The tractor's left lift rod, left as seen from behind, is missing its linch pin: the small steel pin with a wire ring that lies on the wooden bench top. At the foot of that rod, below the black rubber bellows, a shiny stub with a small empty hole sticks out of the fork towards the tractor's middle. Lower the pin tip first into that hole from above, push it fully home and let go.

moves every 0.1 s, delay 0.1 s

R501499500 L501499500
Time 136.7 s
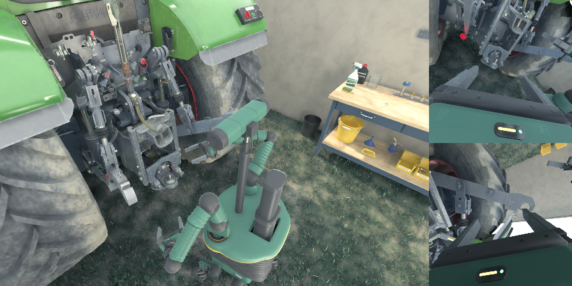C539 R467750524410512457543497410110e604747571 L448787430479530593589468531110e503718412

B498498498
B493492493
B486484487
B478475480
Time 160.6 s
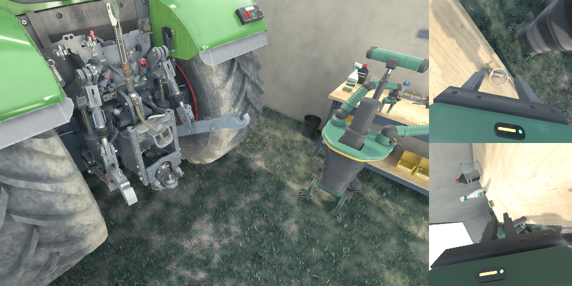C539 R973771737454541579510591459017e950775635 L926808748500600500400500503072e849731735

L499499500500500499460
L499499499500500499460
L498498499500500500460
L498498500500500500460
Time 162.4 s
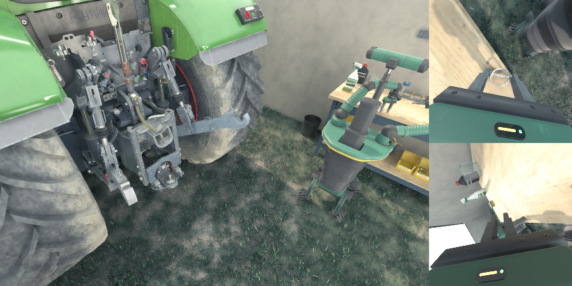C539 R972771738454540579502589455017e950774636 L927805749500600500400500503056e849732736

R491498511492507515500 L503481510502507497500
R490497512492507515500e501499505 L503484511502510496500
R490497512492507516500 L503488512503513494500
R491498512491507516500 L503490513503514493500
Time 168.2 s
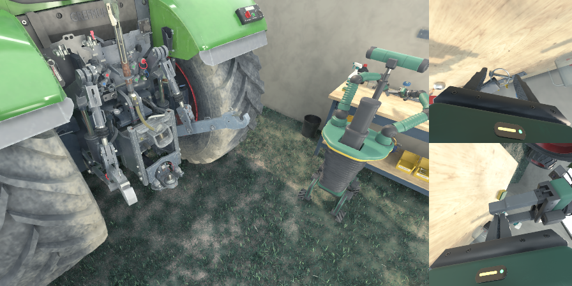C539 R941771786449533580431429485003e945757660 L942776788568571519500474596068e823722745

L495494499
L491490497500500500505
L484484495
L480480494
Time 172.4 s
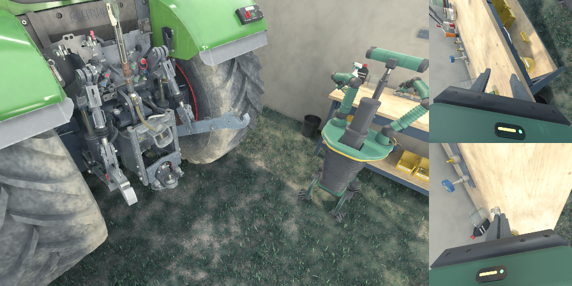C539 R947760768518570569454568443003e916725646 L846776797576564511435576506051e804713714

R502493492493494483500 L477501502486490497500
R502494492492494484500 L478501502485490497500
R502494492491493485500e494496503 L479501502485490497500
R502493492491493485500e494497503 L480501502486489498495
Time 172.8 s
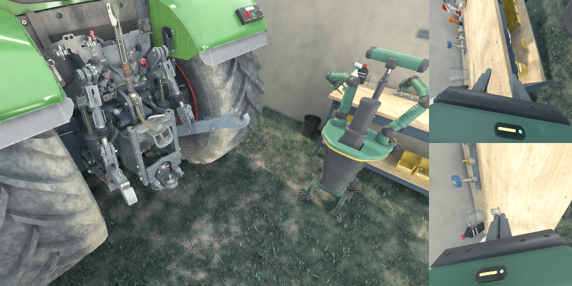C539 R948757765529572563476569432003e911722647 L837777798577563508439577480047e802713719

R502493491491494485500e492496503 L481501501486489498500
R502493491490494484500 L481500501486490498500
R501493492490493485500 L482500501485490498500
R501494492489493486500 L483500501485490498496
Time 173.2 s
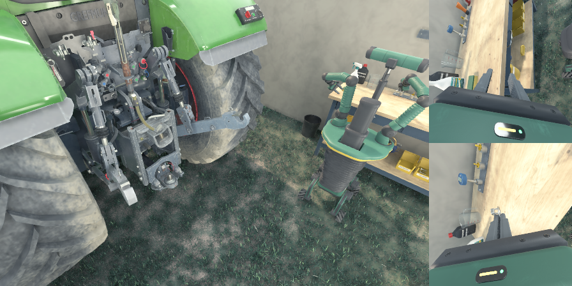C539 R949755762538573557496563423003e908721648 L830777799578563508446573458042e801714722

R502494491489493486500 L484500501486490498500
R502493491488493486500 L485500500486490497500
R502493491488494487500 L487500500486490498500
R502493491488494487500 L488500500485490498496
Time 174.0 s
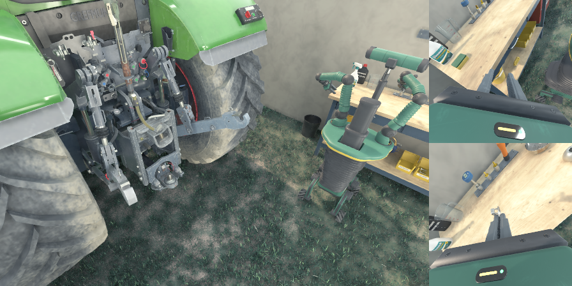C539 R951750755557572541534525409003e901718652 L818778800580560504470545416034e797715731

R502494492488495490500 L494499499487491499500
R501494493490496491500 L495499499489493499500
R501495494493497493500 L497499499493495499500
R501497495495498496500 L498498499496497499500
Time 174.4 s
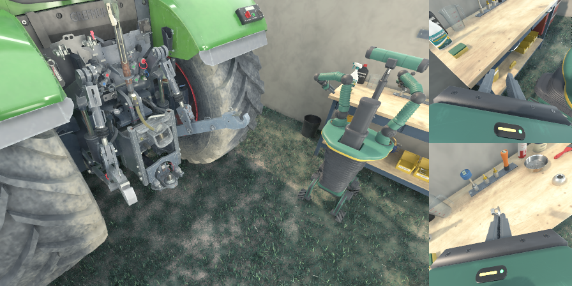C539 R951749753564569533542504410003e899717654 L815779800581559503481530406031e796716732

R501498497
hold
hold
hold
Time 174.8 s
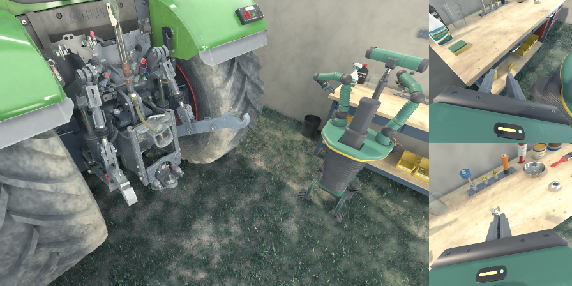C539 R952748752565569532543500410003e898717655 L815779800581559503483528405031e796716733

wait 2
R501499497 L501499498
hold
R501499497 L501498497
hold
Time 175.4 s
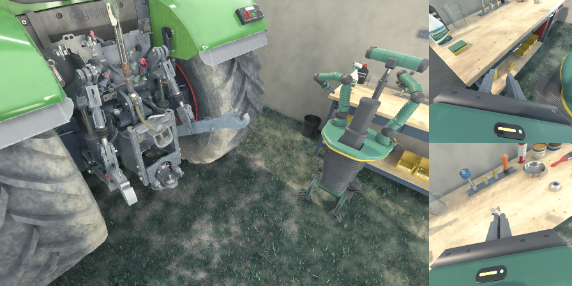C539 R952748752565569532543500410003e898717654 L815779800581559503483528406031e796715732

hold
hold
B498500501
B493500505
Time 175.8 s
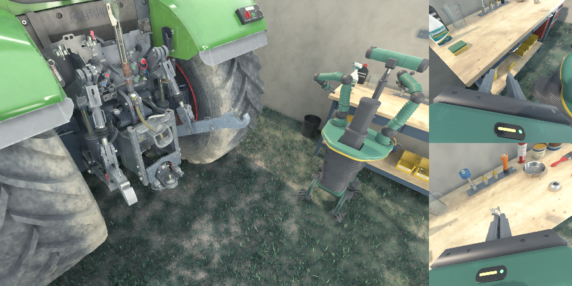C539 R952749752565569532544500410003e898717654 L815779800581559503483528405031e796715732

B485500510
L498498497500500500500 B476499516
L498497497 B468499522
B460499528
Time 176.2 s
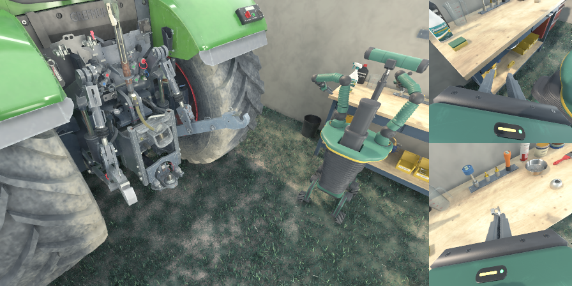C539 R944749751564569534547500412003e895717651 L806779794581559506487528405031e790715727

B453498532
B447498536
B442498540
B438497544
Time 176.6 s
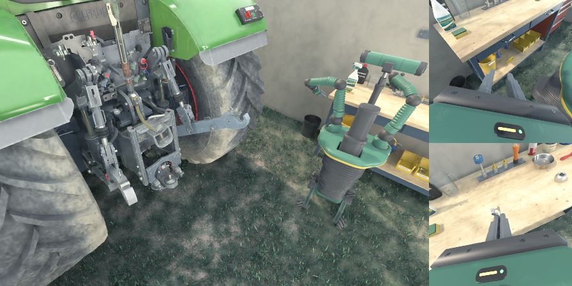C539 R918749745560569541557500418003e880717640 L776779771579559515498528404031e767715701

B434496546
B432496547
R501498497501499500500 B430497548
B430496549
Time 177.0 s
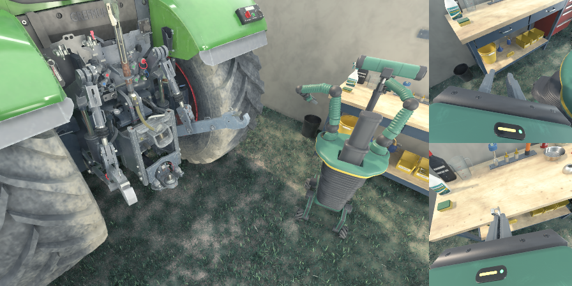C539 R892748735554569548567500425003e870717628 L748779744577559525510528404031e751715677

B430496549
R502499498 B432497547
B435497545
B439497542
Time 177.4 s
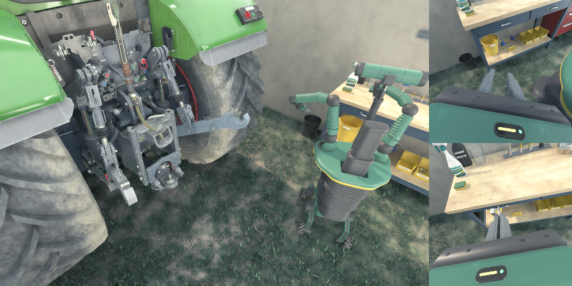C539 R860748718545568557578500438003e854717606 L716779703572559537525528407031e728715633

B443497539
B449498535
B456498531
B463499526
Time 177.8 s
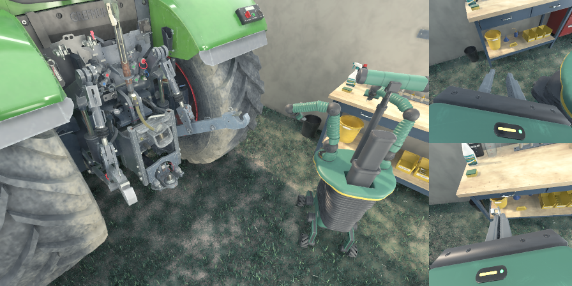C539 R841748703539568562585500447003e847717592 L699778672567559545535528411031e719715605

B470499521
B479500515
B487500509
B495501504
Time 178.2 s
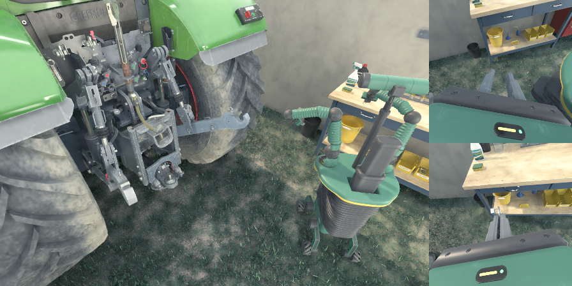C539 R833748696536568564587501451003e844717586 L693778659565559548539528412031e715715594

B497503504
B495509507
B490515512
B485521518
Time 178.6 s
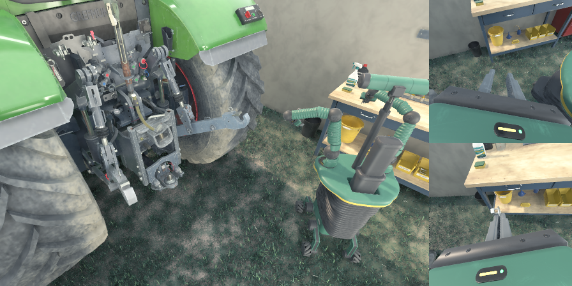C539 R827749696534569564588501453003e840717585 L688778656564559549541528413031e710715589

L495500497 B480527523
B476533528
B473537532
B470541536
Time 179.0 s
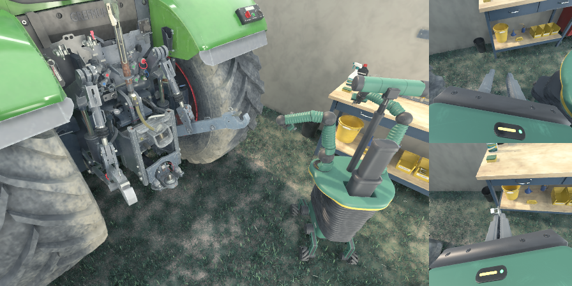C539 R804749692529569566591501459003e827717583 L668779642560559554547528416031e698716580

B467545540
B463548543
B461551545
B459554547
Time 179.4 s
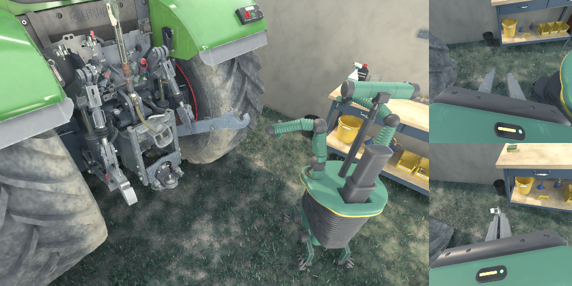C539 R761749680520569570596501472003e797717574 L633779612552559562559528424031e670715552

B458556549
B457556550
R500498498500500500500 B457557551
B456557551
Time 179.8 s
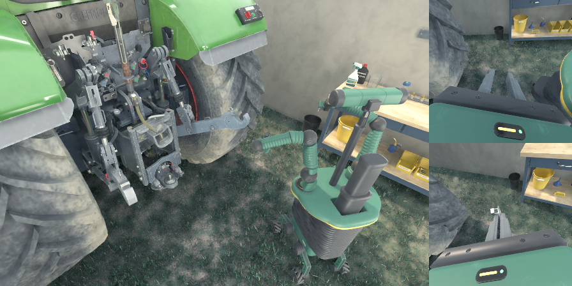C539 R721749664511569572599500485003e775717565 L604779579544559568568528432031e651715529

B457556550
B458555548
B460553547
B462550545
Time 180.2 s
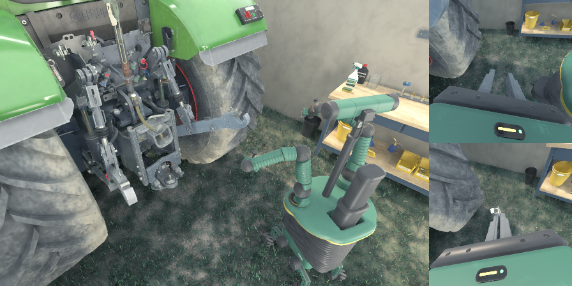C539 R680748639500569573600500500003e748717550 L576779537533559574577528443031e631715494

B464547542
B467544538
B471540535
B474535531
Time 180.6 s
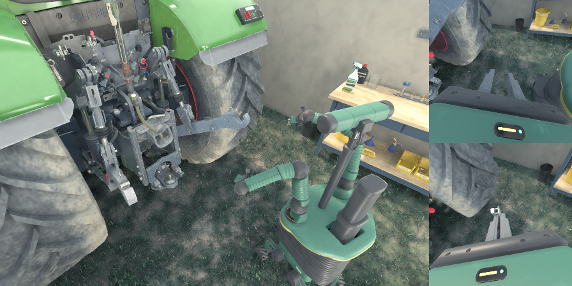C539 R646748610490569572599500514003e723717529 L557779496523559578585528454031e616715457

B478530527
B482525522
B486520517
B490514511
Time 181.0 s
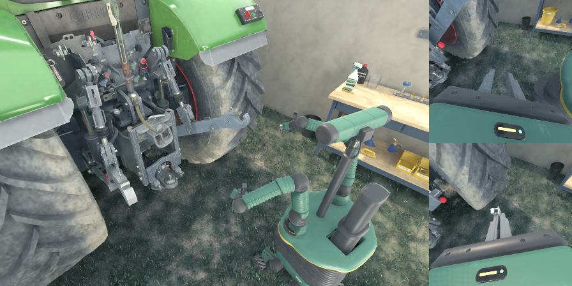C539 R630748595485569571598500520003e713717519 L550779474517559579587528460031e612715439

B495507506
B500504503
B504507505
B507515510
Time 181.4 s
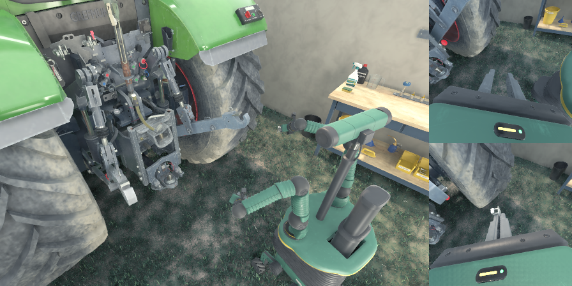C539 R628748592484569571598500522003e711717517 L549778471516559579588528461031e611715436

B511524516
B515533521
B519541526
B521547530
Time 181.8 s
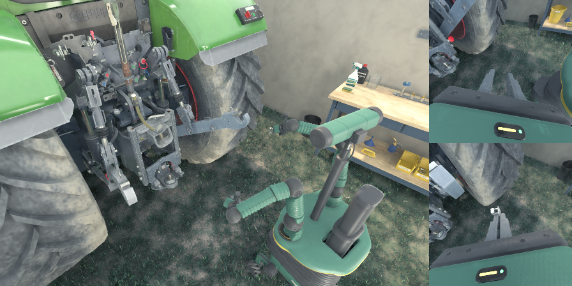C539 R609749588480569570596501527003e697717517 L536778462512559580590528466031e600716432

B523552534
B525556538
B527559540
B527562541
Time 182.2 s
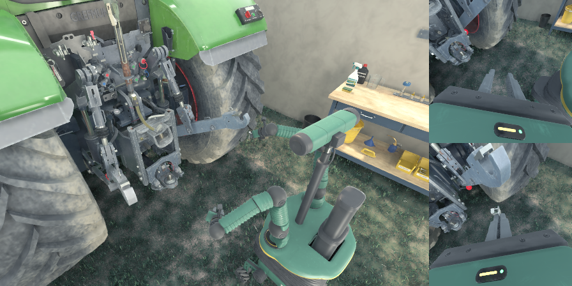C539 R569748575473569567593500537003e666717514 L510778442503559581593528476031e579716419

B527563541
B527563541
B527561541
B526558539
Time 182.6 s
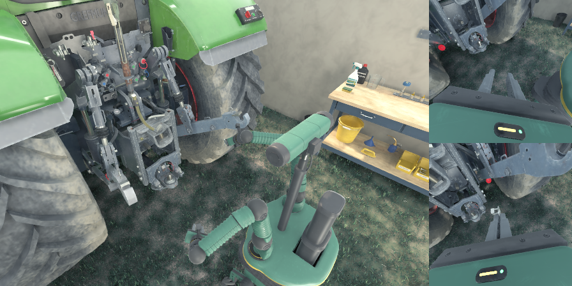C539 R525748554465569563587500548003e630717507 L484779415493559581595528488031e555715402

B524554536
B522549532
B519542528
B516535523
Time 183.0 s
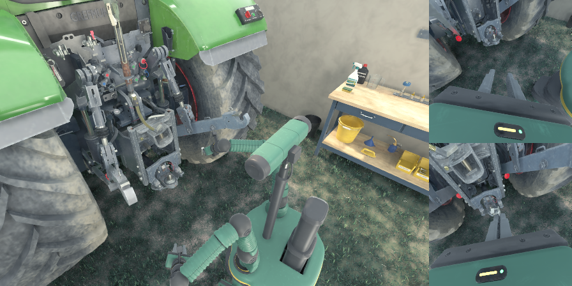C539 R487748530458569559581500558003e593717494 L462779388484559579596528499031e533715380

B512528518
B509520513
B505510508
B504504503
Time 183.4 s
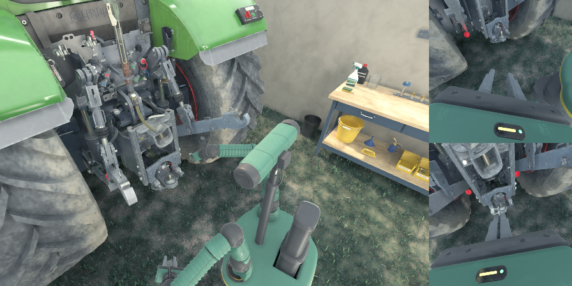C539 R474748520455569557579500562003e582717489 L455779377481559579596528503031e527715373

B508503501
B517507501
B526512502
B535516503
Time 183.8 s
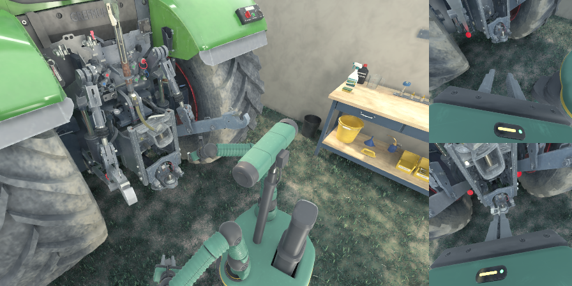C539 R468748523454569557578501562003e574717490 L450778379480559578596528503031e519715374

B544519503
B551522504
B555524505
B558525505
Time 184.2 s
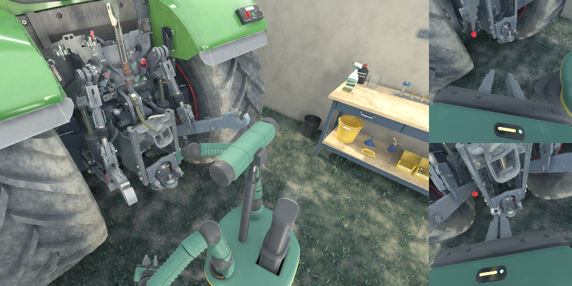C539 R443748524454569556578500563003e550717493 L427779380479559578596528505031e497716376

B561526505
B562527505
B561527505
B558525505
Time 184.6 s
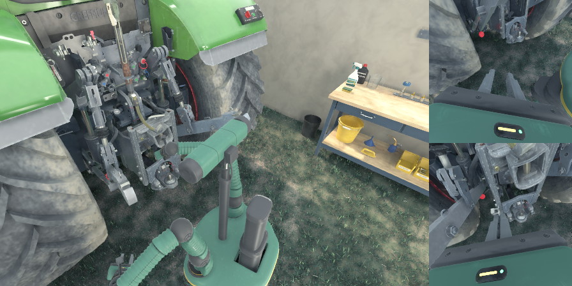C539 R416749525453569556577500564003e528717496 L402779381478559578596528506031e476715378

B555523505
B549521505
B542519504
B535515503
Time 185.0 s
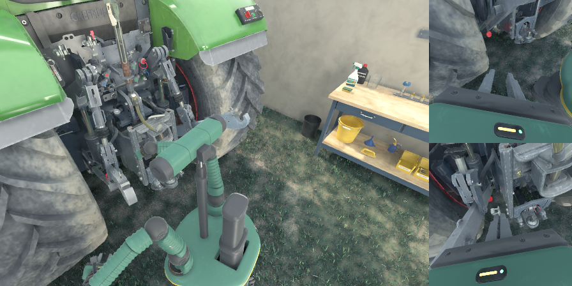C539 R387749526453569555576500565003e496717499 L375779381477559577596528507031e446715380

B526511502
B517507501
hold
hold
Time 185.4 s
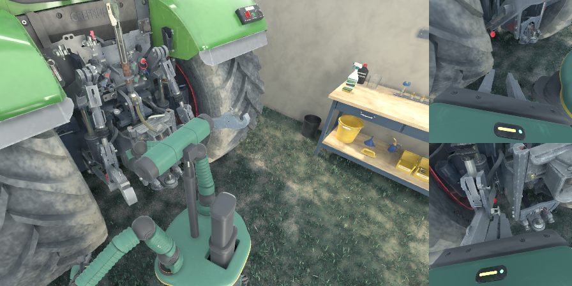C539 R378749526453569555576500565003e487717500 L366779382477559577596528508031e438715381

hold
hold
hold
hold
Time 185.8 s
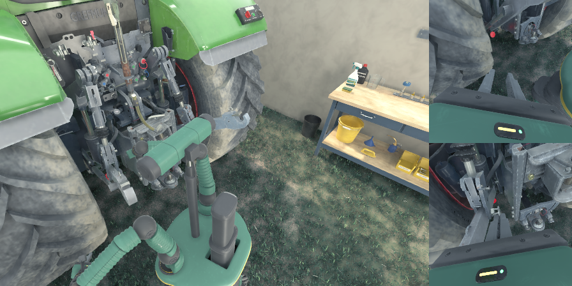C539 R379749526452569555576500565003e487717500 L367779382477559577596528508031e438715381

hold
hold
hold
hold
R496500505
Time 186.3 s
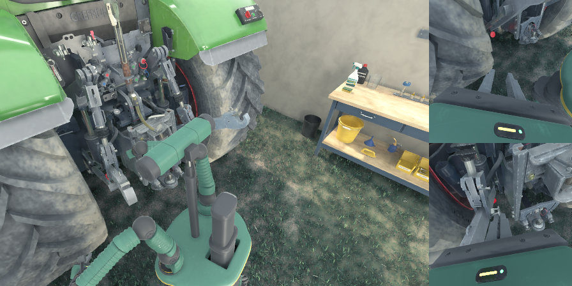C539 R379748526452569555576500565003e487717499 L367779382477559577596528508031e437715380

R490500511
R482500520
R475501526
R470503529
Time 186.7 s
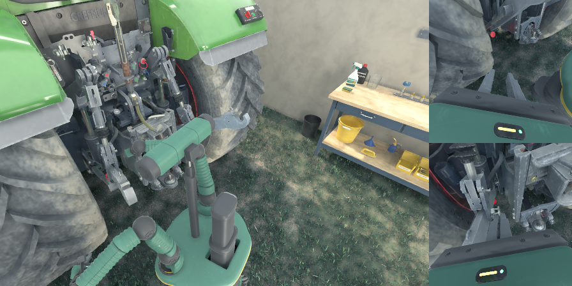C539 R374749530453569555576500565003e482719502 L367779382477559577596528508031e437715380

R469503530e465520520
R469502531
R470502531
R470502530
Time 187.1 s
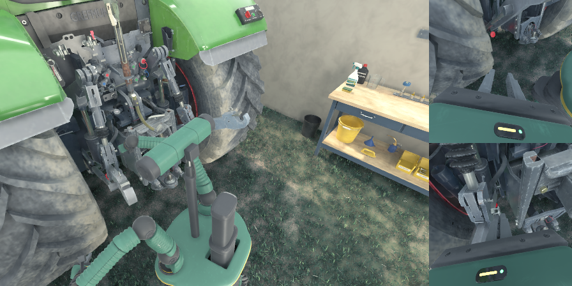C539 R359751544453570554576500565003e464729511 L367779382477559577596528508031e437716380

R471502529
R474503524
R478503519500501501500
R483504514
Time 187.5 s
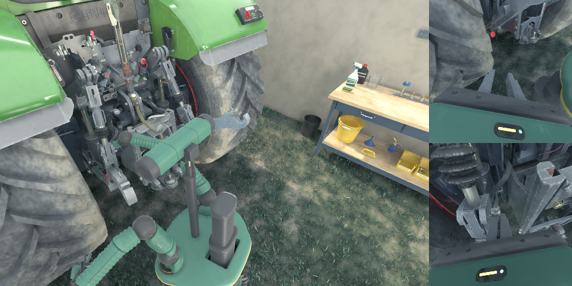C539 R349753554453570554576500565003e452737511 L367779382477559577596528508031e438716380

R487505509
R493503506
R497502503
hold
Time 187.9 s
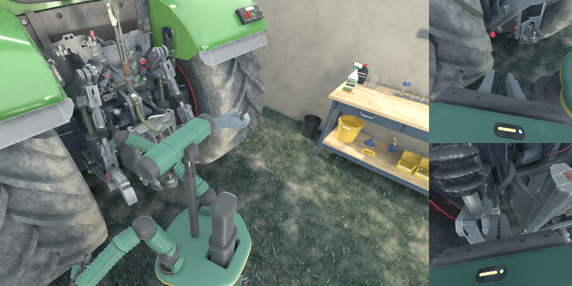C539 R342756558453569555576501565003e442745506 L367779382477559577596528508031e438716380

hold
hold
R502500500
R503502500501500500500
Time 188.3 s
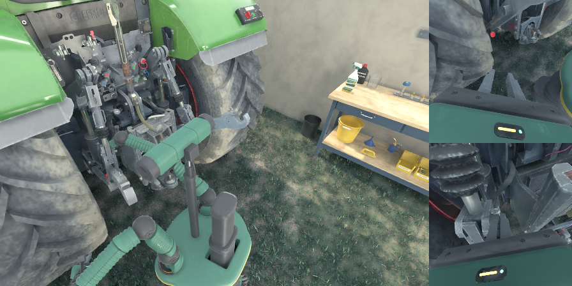C539 R342756558453569555576501565003e442745506 L367779382477559577596528508031e438716380

R503503500
R503504501
R501504500
R501504500
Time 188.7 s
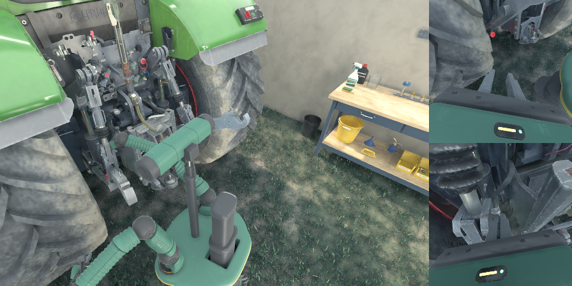C539 R342758558453569555576500565003e445743509 L367779382477559577596528508031e438716380

R502503500
R502502500
hold
hold
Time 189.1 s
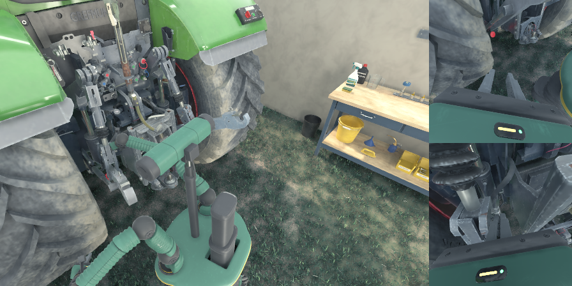C539 R342760558453569555576500565003e446743510 L367779382477559577596528508031e437716380

R502499501
hold
hold
R502500500
R502502500
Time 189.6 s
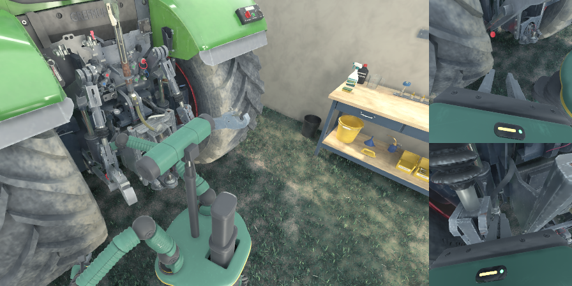C539 R342760558453569555576500565003e446743510 L367779382477559577596528508031e437716380

R502504500
R502506501
R501506500
R501504501499500499510
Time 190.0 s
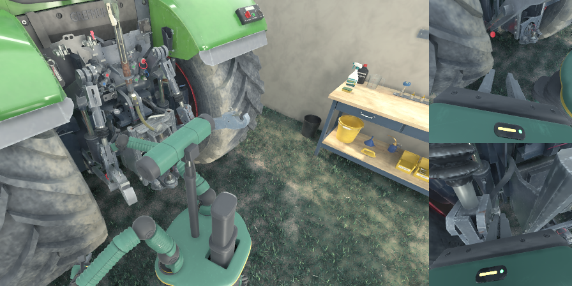C539 R342763558453569555576500565003e447742512 L367779382477559577596528508031e437716380

R501502501499500499509
R502500500500500500500
R502499500
R503497500
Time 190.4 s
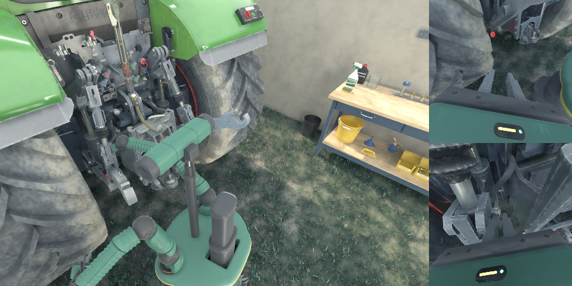C539 R342764558453569555576500565012e447743512 L367779382477559577596528508031e437716380

R505495497e501500503
R507491494
R506488494500498500503
R503485496500495501495
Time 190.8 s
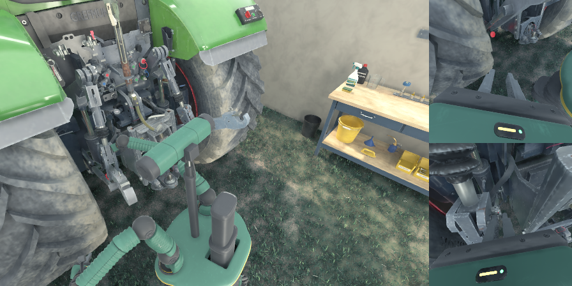C539 R343761557453569555576500565012e448742512 L367779382477559577596528508031e437716380

R498483501501491501500
R492482506501489501490
R489484509501488501500
R489488509501488501500
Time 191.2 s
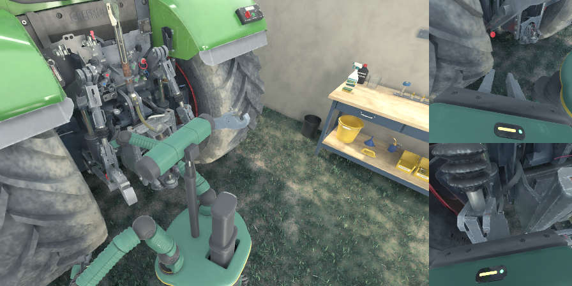C539 R341754558445568548565500576000e447742512 L367779382477559577596528508031e437715380

R491494508501490501500
R493500507501493501500
R496504505
R499507503
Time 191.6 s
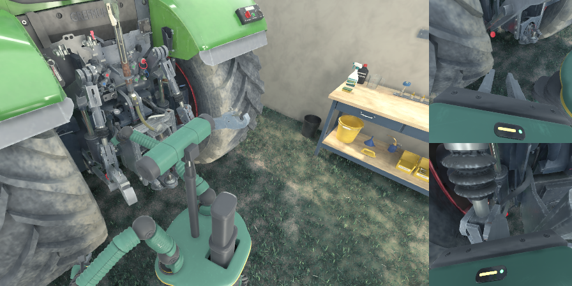C539 R337754561439567543557499582000e445746512 L367779382477559577596528508031e437715380

R501508501
R500510501
R500510501
R501511501
